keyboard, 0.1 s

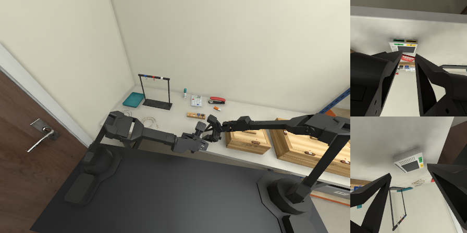R 193 652 448, -64 73 23, -38 -4 -92, 66. L 117 633 395, 15 77 62, -91 -14 40, 23. Camera 706, 0 73 68, 100 0 0

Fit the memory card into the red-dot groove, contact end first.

R> d8 r17 s2 k1 e3 L> a3 r10 w11 i1 e5 j5 x5
